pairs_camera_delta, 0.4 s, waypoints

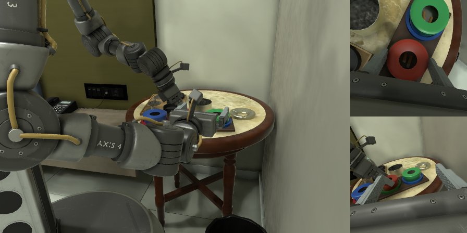R 82 -20 726, 38 -36 85, 92 12 -37, 110. L 37 -18 917, 52 75 40, 16 37 -91, 85. Base. Camera 532, -4 -92 -38

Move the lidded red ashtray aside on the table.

R: position x=+0 y=+0 z=+0 | L: position x=+15 y=-49 z=-1 rotation rx=-0.1 ry=-1.5 rz=-0.6 grip=-10 | base forward=+0 left=+0 turn_left=+0.0
